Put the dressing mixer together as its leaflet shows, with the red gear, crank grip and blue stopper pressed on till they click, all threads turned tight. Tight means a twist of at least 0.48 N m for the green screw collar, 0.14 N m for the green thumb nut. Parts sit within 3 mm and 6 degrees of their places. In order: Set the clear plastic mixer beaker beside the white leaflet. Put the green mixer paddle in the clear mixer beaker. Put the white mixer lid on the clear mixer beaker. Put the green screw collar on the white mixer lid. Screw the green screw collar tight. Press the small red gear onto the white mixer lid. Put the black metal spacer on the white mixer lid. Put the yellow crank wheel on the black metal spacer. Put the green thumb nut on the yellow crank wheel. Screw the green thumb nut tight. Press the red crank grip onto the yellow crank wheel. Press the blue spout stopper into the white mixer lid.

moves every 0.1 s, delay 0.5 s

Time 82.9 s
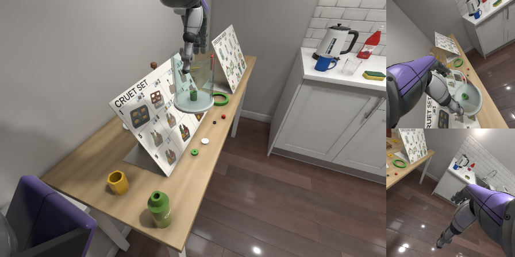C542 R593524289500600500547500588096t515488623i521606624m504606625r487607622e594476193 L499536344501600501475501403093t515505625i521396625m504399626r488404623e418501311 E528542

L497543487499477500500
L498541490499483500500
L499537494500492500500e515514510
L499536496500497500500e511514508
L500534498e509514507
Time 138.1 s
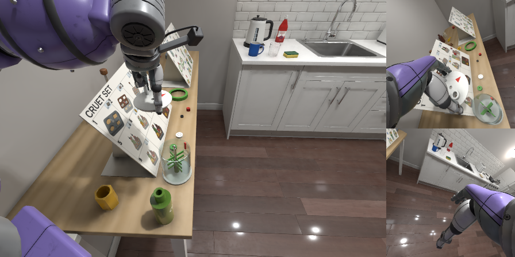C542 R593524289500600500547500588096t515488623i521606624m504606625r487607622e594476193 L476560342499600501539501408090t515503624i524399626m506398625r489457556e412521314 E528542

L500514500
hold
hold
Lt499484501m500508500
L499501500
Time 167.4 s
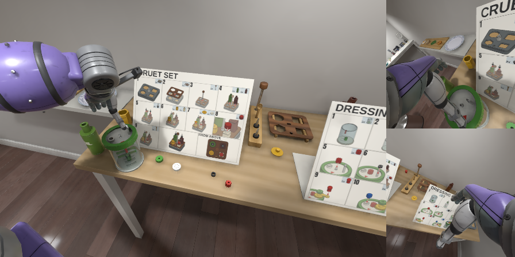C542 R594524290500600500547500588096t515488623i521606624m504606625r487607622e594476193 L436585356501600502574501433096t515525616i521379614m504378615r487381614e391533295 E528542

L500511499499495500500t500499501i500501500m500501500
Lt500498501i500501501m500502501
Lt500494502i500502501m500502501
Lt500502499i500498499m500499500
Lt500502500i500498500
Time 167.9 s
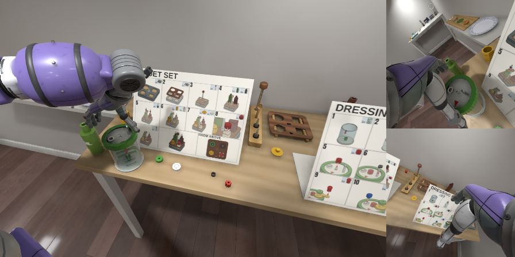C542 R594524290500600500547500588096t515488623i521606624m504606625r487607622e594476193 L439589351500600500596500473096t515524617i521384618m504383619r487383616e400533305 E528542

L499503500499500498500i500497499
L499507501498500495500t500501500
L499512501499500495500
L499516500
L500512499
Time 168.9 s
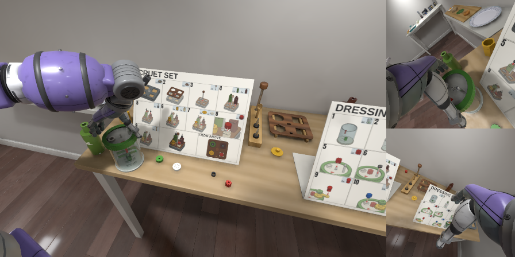C542 R594525290500600500547500588096t515488623i521606624m504606625r487607622e594476193 L439597351505600498597494475096t515523618i521384618m504383619r487383616e400533305 E528542

Lt500495502i500505503m500504503r500505503
Lm500505503r500506503
Li500505503m500505503r500506503
Lt500498501i500505503m500506503r500505503
Li500505503m500505503
Li500505503m500505503r500504502
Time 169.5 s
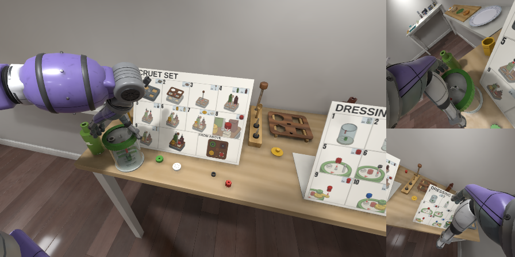C542 R594525290500600500547500588096t515488623i521606624m504606625r487607622e594476193 L439597351506600498597494475096t515523618i521384618m504383619r487383616e400534305 E528542

Lt500496502i500506502m500505501r500505501
Li500501500m500506500r500505501
Lt500496502r500505500
Lt500499501i500499500m500505500r500506500
Lt500492502i500507502m500503500r500505500
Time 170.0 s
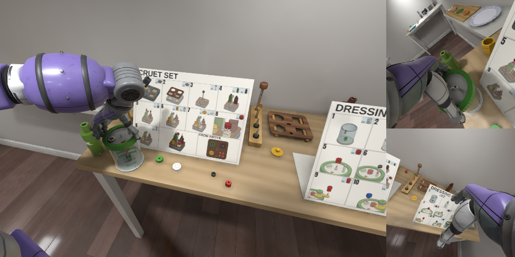C542 R594525290500600500547500588096t515488623i521606624m504606625r487607622e594476193 L439597351506600498597494475096t515517620i521392623m504392625r487391621e400534305 E528542

L502501499499500500500t501479504i500514504m500506501
Lt501467503i499521504m500510501
L501501500m500511501
Lt501466505i499526503m500517500r500504500
Li500522502m500514500r500507500
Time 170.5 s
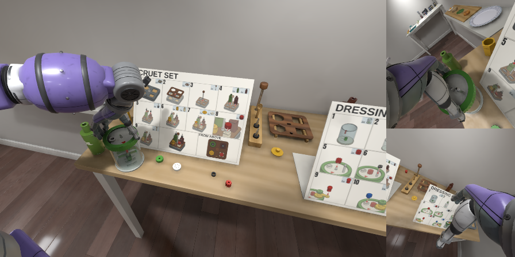C542 R594525290500600500547500588096t515488623i521606624m504606625r487607622e594476193 L439597351505600498597494475096t515515622i521394624m504397625r488400621e400534305 E528542

Lt502469503i500520500m500513499r500507500
Lt502471502i500517500m500509500
Lt502471501i499517500m500508500r500503500
L501505500t501479497i499515499m500507500r500504500
Lt502482496m500506499r500504500
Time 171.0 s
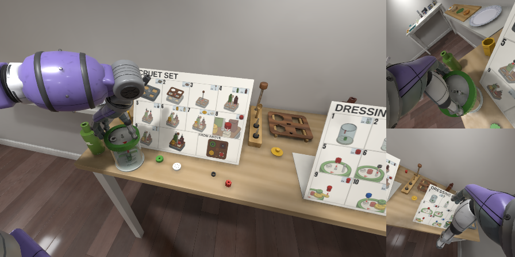C542 R594525290500600500547500588096t515488623i521606624m504606625r487607622e594476194 L439596351506600498597493475087t514505625i521403626m504403625r488403621e400533306 E528542

Li500514499
Lt502483496i500515499m500507500r500504500
L500505500500500502500t502472490i500529495m501521498r500508500
L500500501500500500500t502472491r500513500
Lm501518497r500515500
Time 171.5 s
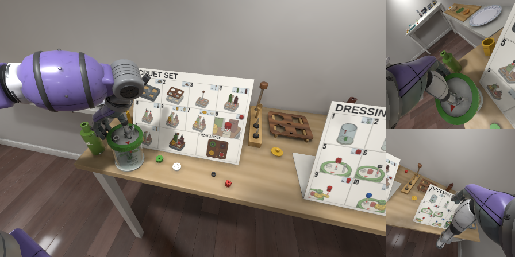C542 R594525290500600500547500588096t515488623i521606624m504606625r487607622e594476193 L439596351507600498597493475056t514484627i521414626m504413625r488411621e400533305 E528542

Li499523496m500514498
Li499520496m500511498
Lr500504499
hold
Lt502468491
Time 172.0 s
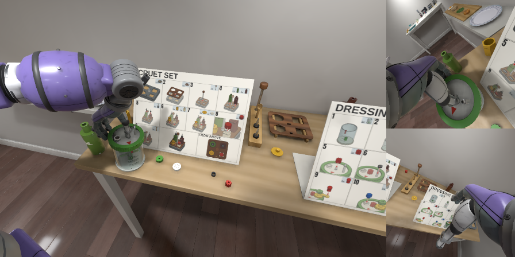C542 R594525290500600500547500588096t515488623i521606624m504606625r487607622e594476193 L439596351507600498597493475049t515485625i522420626m504421626r488423622e400533305 E528542

Lt502468492
hold
Lt502469492
Lt502468491
Lm500511497
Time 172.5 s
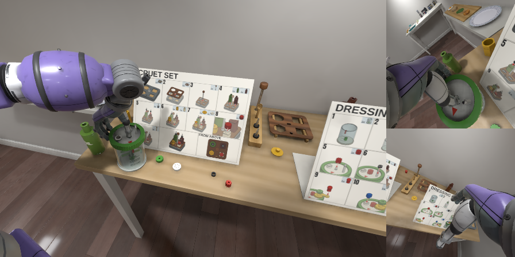C542 R594524290500600500547500588096t515488623i521606624m504606625r487607622e594476193 L439596351506600498597493475049t515485625i521421626m504421626r487428622e400533305 E528542

Lt502468492
Lt501469492
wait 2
Li499520496
hold
Lr501503499
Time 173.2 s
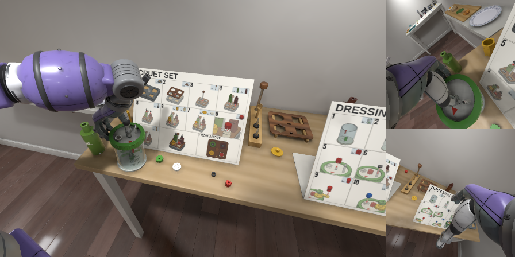C542 R594524290500600500547500588096t515488623i521606624m504606625r487607622e594476193 L439596351506600498597493475049t516485624i521421626m503422625r487428621e400533305 E528542

hold
hold
hold
Lm501511497r501502500
Lt500469492
hold
Lr500503499
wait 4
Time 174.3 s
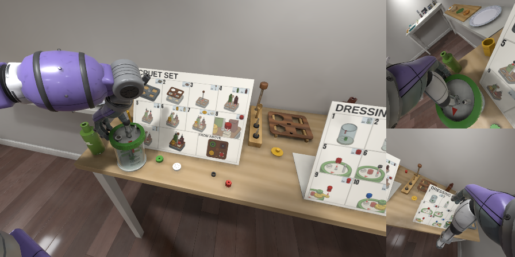C542 R594525290500600500547500588096t515488623i521606624m504606625r487607622e594476193 L439596351506600498597493475049t515485624i521421626m504422625r488428621e400533305 E528542

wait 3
Lt501469493
Lm501512497
hold
Lt501468492
Lt501467492
hold
Lt501468492
hold
hold
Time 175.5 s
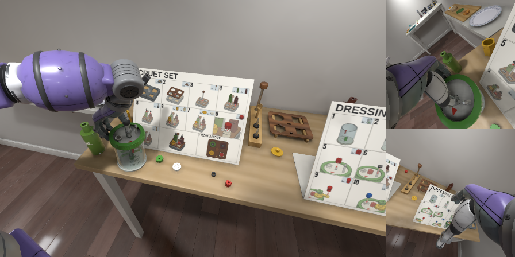C542 R594525290500600500547500588096t515488623i521606624m504606625r487607622e594476193 L439596351506600498597493475049t515485625i521421626m504422625r487428621e400533305 E528542

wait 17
Lr501503500
hold
Lm500512496
hold
Lt501468493
Lm501512497
hold
hold
Lt501468492
hold
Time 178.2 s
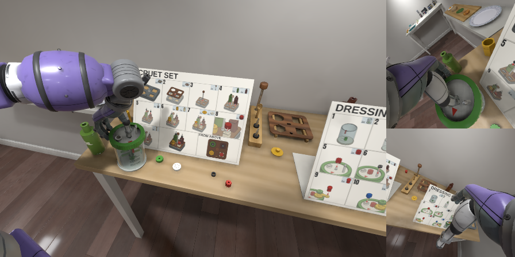C542 R594525290500600500547500588096t515488623i521606624m504606625r487607622e594476193 L439596351506600498597493475049t515486625i521421626m504422624r488428621e400533305 E528542

Lt501467492
Lt501468492
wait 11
Li499520496
hold
hold
hold
Lm500513496
Lt502468492
Lr500504499
Lt501468493
Lt501469493
hold
hold
Lt501468493
hold
hold
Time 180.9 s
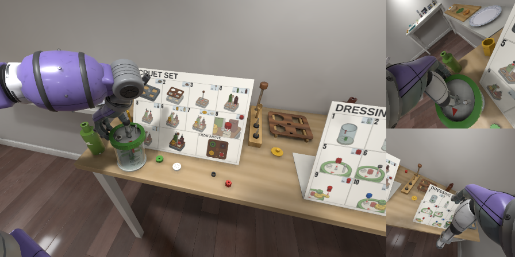C542 R594525290500600500547500588096t515488623i521606624m504606625r487607622e594476193 L439596351507600498597493475049t515486625i520422626m503423624r487429621e400533305 E528542

Lr501503500
Lt500467492
hold
L499501500500500499500
L497502500500500497500t501468492
L496502500499500497500t501469493r501504499
L497502500499500497500t501468493
L497502501500500497500
L497502501500500497500
L497502501499500497500
L496502500499500497500
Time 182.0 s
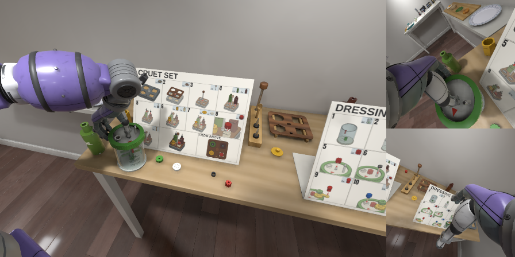C542 R594525290500600500547500588096t515488623i521606624m504606625r487607622e594476193 L438597351509600498596491475049t515486625i520422626m503423624r488429621e399533304 E528542

L496502500500500497500t500467492
L497502501500500497500
L497502501499500497500
L497502501499500497500
L498502500i500520496
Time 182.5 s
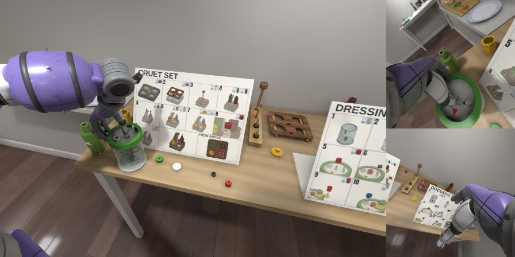C542 R594525290500600500547500588096t515488623i521606624m504606625r487607622e594476193 L437597351514599496596485475049t515486625i520422626m503423624r488429621e397533302 E528542

Lt501468493m501513497
hold
L500500500
hold
hold
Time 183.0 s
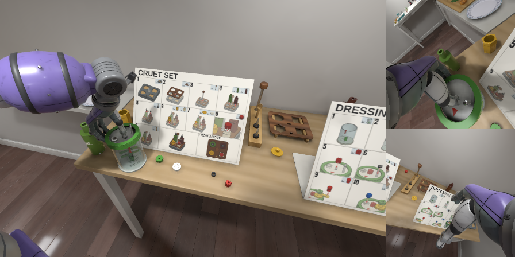C542 R594525290500600500547500588096t515488623i521606624m504606625r487607622e594476193 L435598352520598495595480475049t515486625i520422626m503423624r488429621e394534299 E528542

hold
hold
Lr500503500
hold
hold
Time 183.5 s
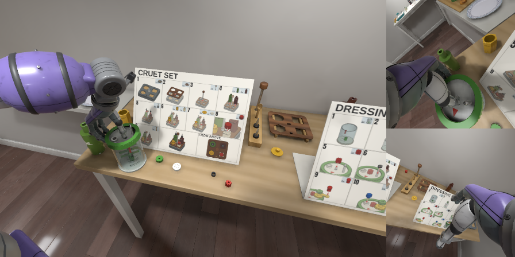C542 R594525290500600500547500588096t515488623i521606624m504606625r487607622e594476193 L435599352520598495595480476048t515486625i521422626m504424624r488430621e394534299 E528542

Lm501512496
Lr500504499
Lt505475491i499520495m500511499r500503500
L501504499500500500500t503487495i500517496m500509501
L502503499i500516496m500508501r500502500
L503502499t502491497i500517496m500508499r500502500
Lt502489496i499518495m500509498r500502500
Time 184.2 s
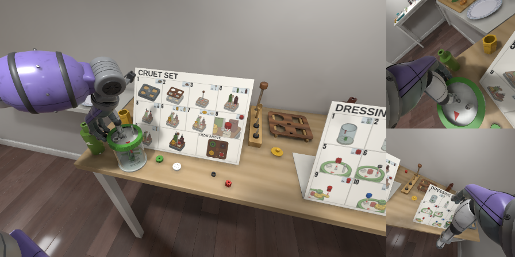C542 R594524290500600500547500588096t515488623i521606624m504606625r487607622e594476193 L435598352520598496595480475023t513468622i521430624m504431622r488432621e394534299 E528542

Lt502487495i499518495m500510498r500502500
Lt502486494i499518494r500502500
hold
Lr500502500
hold
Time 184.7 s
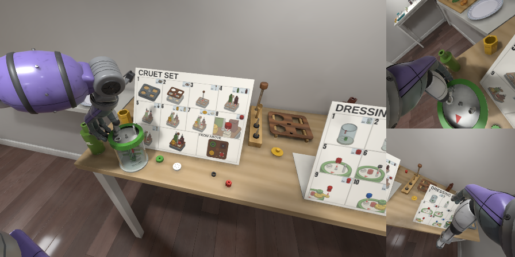C542 R594525290500600500547500588096t515488623i521606624m504606625r487607622e594476193 L434598352520598496595480476007t516458619i521436625m504437624r488436621e394534299 E528542

hold
Lr500502500
hold
hold
L501502500t501493497i499509497m500505498
L499500500t500501500i500501500m500501500r500499500
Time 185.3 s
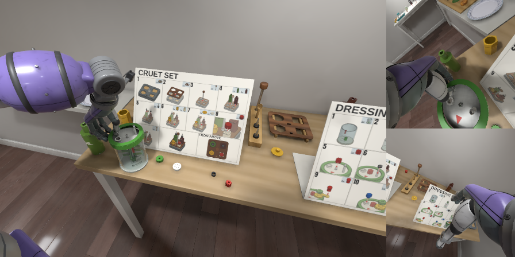C542 R594525290500600500547500588096t515488623i521606624m504606625r487607622e594476193 L434598352520598496595480476006t516459620i521437625m504438624r488439621e394533299 E528542

L500499500i500499500m500499500r500498500
Lt500502500i500498500m500498500r500497500
Lt500501500i500498500m500497500r500496500
L500500500t500502500i500498500m500498500r500496500
Lt500510502i500493500m500493500r500491501
Lt500513503i500493499m500492500
Lt500512503i500495499
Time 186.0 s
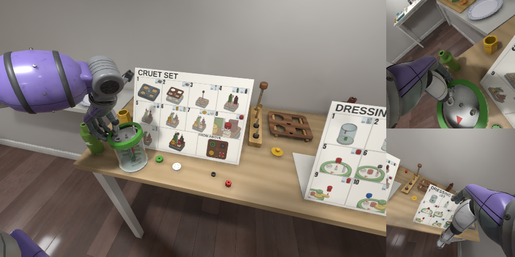C542 R594525290500600500547500588096t515488623i521606624m504606625r487607622e594476193 L434597352520598496595480476009t516461620i521436625m504438625r488440621e393533298 E528542

Lt500508502i500499500m500498500r499497500
Li500501500m500501500
Lt500503501
L500499500i500501500
L500492500
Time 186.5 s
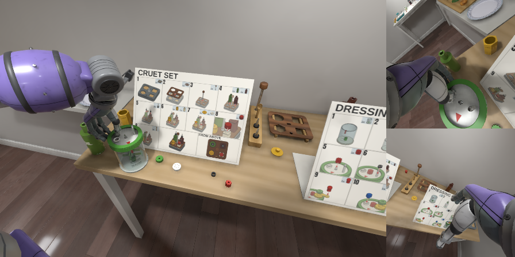C542 R594524290500600500547500588096t515488623i521606624m504606625r487607622e594476193 L434597352520598496595480475025t515469622i521428625m504430625r488430621e393533298 E528542

L500484500
L501481500500500501500
L503482499500500503500
L505484499502500508500
L507486499503500512500
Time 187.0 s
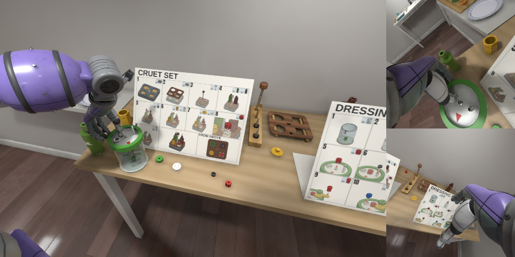C542 R594525290500600500547500588096t515488623i521606624m504606625r487607622e594476193 L434597352520598496595480476035t515478624i521428625m504428625r487427621e393533298 E528542

L507488499503500513500
L506491499502500510500
L503495499501500506500
L501498500500500502500
hold
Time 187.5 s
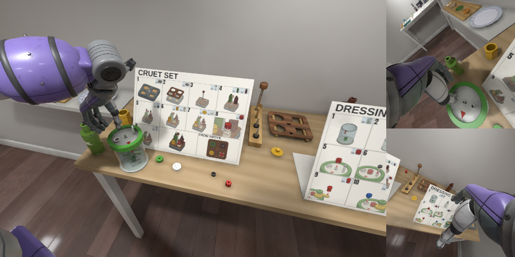C542 R594525290500600500547500588096t515488623i521606624m504606625r487607622e594476193 L435588352512599498596488475035t515478624i521428625m504428625r487427621e395532299 E528542

hold
L503501499t500503500i500497500m500497500r500497500
L506502499t500509500i500491500m500491500r500491500
L507502499t500514500i500486500m500486500r500486500
L507502499t500517500i500483500m500483500r500484500
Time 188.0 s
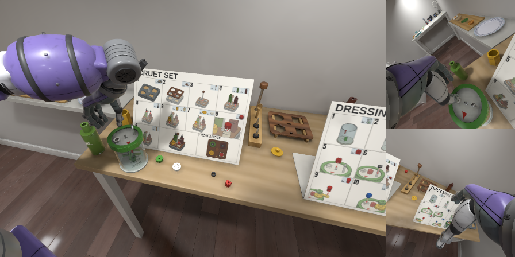C542 R594525290500600500547500588096t515488623i521606624m504606625r487607622e594476193 L436584351500600500597500475035t515478624i521428625m504428625r487427621e399532304 E528542

L507502498t500518500i500483500m500483500r500483500
L507502498t500518499i500486500m500482500r500483500
L507502499t500518497i500483497m500482499r500482499
L507502499t500518494i500483494m500482495r500482495
L506504499t500515494i500485493m500486494r501487495
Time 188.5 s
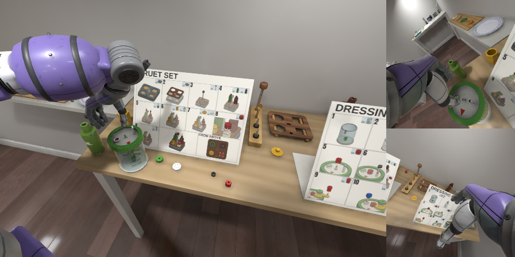C542 R594525290500600500547500588096t515488623i521606624m504606625r487607622e594476193 L439585351500600500597500475056t515488625i521417625m504417625r487417622e400532305 E528542

L505505499r501492495
L503506500
L502506500t500501499r500498499
L501507500e501498501
L500507500
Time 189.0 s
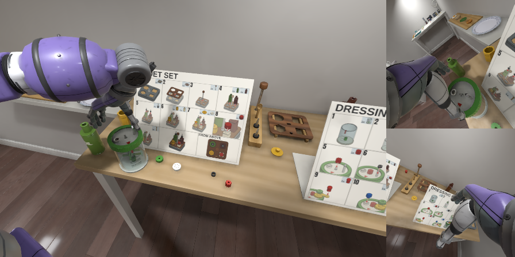C542 R594525290500600500547500588096t515488623i521606624m504606625r487607622e594476193 L442586350500600500597500475096t515516621i521391622m504389623r487389619e402532308 E528542

L500507500
L500507500
L500504500
hold
hold
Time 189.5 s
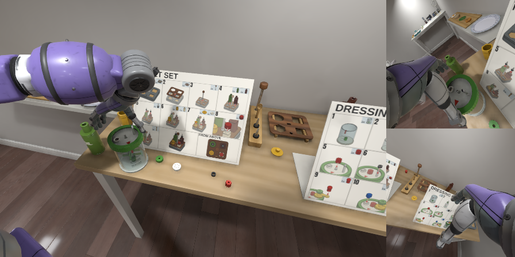C542 R594525290500600500547500588096t515488623i521606624m504606625r487607622e594476193 L444589350500600500597500475096t515522618i521384618m504384619r488383616e403532309 E528542

L500507500
L500514500
L500517500
L500515500
L500509500
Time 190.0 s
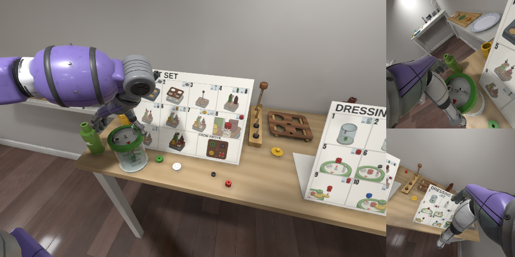C542 R594525290500600500547500588096t515488623i521606624m504606625r487607622e594476193 L444591350500600500597500475096t515522618i521384618m504384619r488383616e404533309 E528542

hold
L500500500
hold
Lt500497502i500501501m500502502r500504502
Lt500495503i500503503m500505503r500506504
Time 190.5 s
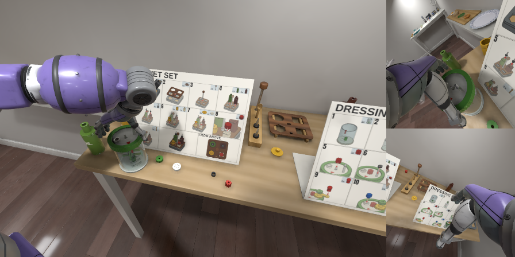C542 R594525290500600500547500588096t515488623i521606624m504606625r487607622e594476193 L444598350500600500597500475096t515522618i521384618m504384619r488383616e404534310 E528542

L500501500i500504503r500506503
Li500506503m500506503r500506503
Lt500495503i500508504m500505503r500506503
hold
Lt500495503i500505503m500505502r500505501
Lt500498501i500501500m500505501r500505500
L500502500500504500500m500505500
